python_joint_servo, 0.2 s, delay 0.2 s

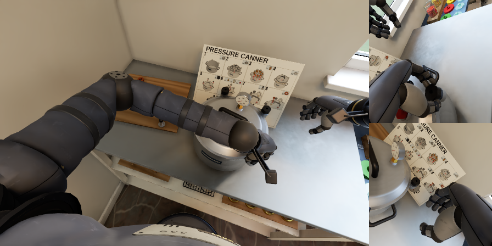R joints 14 42 0 123 47 -90 9, 482 -300 277, 0 0 -100, 96 27 0, 34, tips 16 22 124, 21 71 125, 4 72 125, -13 72 121, -28 74 109. L joints 70 4 -99 103 38 -60 55, 384 -169 179, 0 0 -100, -56 83 0, 33, tips 15 -23 125, 24 -71 125, 6 -70 125, -10 -40 66, -22 -39 60. Torso joints 890. Base. Head 12 57. Camera 119 14 728, 54 11 -84, 20 -98 0
right.servo_j([0.251, 0.731, -0.008, 2.146, 0.815, -1.575, 0.163])
right.gripper.move(0.034)
right.move_thumb(0.016, 0.022, 0.124)
right.move_index(0.021, 0.071, 0.125)
right.move_middle(0.004, 0.072, 0.125)
right.move_ring(-0.013, 0.072, 0.121)
right.move_little(-0.028, 0.074, 0.109)
left.servo_j([1.218, 0.077, -1.737, 1.795, 0.666, -1.048, 0.956])
left.gripper.move(0.033)
left.move_thumb(0.015, -0.023, 0.125)
left.move_index(0.024, -0.071, 0.125)
left.move_middle(0.006, -0.070, 0.125)
left.move_ring(-0.010, -0.040, 0.066)
left.move_little(-0.022, -0.039, 0.060)
torso.move(0.890)
base.move(0.000, 0.000, 0.000)
head.move(0.201, 0.991)

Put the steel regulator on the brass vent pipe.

right.servo_j([0.251, 0.730, -0.008, 2.147, 0.815, -1.576, 0.164])
right.move_thumb(0.015, 0.022, 0.124)
right.move_index(0.022, 0.072, 0.125)
left.servo_j([1.218, 0.078, -1.736, 1.796, 0.665, -1.049, 0.956])
left.gripper.move(0.013)
left.move_thumb(0.016, -0.039, 0.121)
left.move_index(0.023, -0.061, 0.124)
left.move_middle(0.006, -0.062, 0.123)
left.move_ring(-0.010, -0.040, 0.065)
left.move_little(-0.022, -0.039, 0.059)
